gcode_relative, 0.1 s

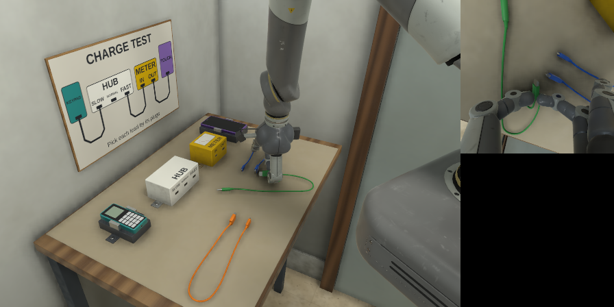R 572 -16 15, 11 -5 -99, 90 -43 12, 2, tips 0 -16 160, 30 112 167, 0 9 157, -30 109 169. Base. Camera -57 481 591, 73 -42 -54, -51 -86 0

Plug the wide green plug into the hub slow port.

G91 G1 X0.0 Y0.9 Z-2.0 A0.0 B-0.4 C-0.1 S0.0
M100 (ring) 0.0 -1.6 0.7
